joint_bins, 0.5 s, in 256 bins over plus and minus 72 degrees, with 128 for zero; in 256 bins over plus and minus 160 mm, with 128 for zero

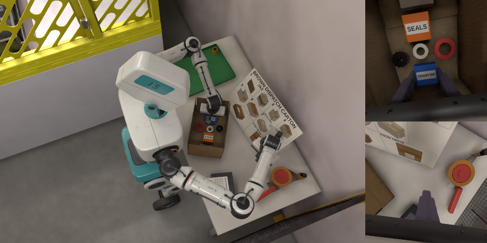R joints 98 52 -101 97 -86 85 24, 481 -279 168, 0 0 -100, 34 -94 0, 0. L joints 81 20 -107 107 74 -77 -29, 371 58 26, 4 6 -100, -87 49 0, 57. Torso joints 381. Base. Camera 3 -551 1664, 12 37 -92, 94 -33 -1

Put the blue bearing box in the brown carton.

128 128 128 128 128 128 128 0 128 128 128 127 128 128 128 141 128 128 128 128
